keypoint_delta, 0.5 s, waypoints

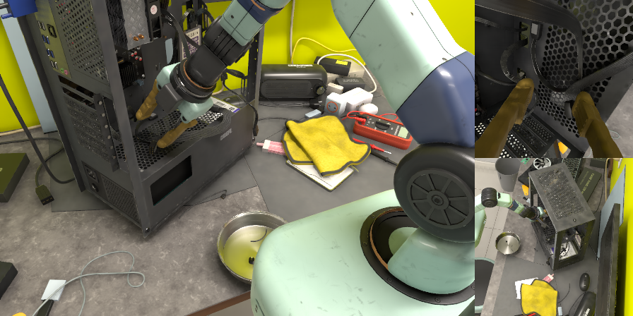R -131 372 515, -56 80 21, 63 57 -53, 46. Camera 564, 2 65 76, 100 -3 0

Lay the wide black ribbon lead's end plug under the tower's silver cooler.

R522497482499500498499500498
